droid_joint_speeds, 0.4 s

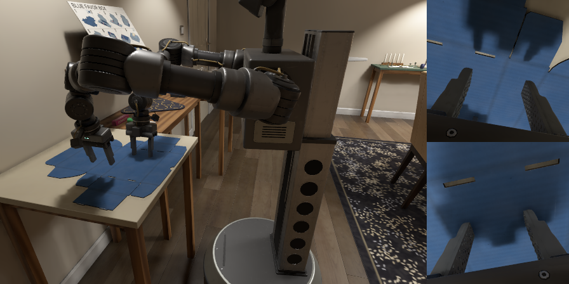R joints 100 3 -111 90 -60 9 98, 521 16 777, 3 17 -98, -99 16 0, 60. L joints 107 22 -117 82 -62 25 54, 599 172 831, -3 -20 -98, 99 -16 1, 60. Torso joints 590. Base. Camera 172 867 1242, 7 -90 -43, -100 -8 1

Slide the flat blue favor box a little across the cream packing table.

[0.10, 0.03, 0.08, 0.11, -0.07, 0.01, 0.09, 0.44, -0.12, -0.20, 0.01, -0.09, 0.03, -0.09, 0.07, 0.45, 0.000, 0.000, 0.000, 0.000]
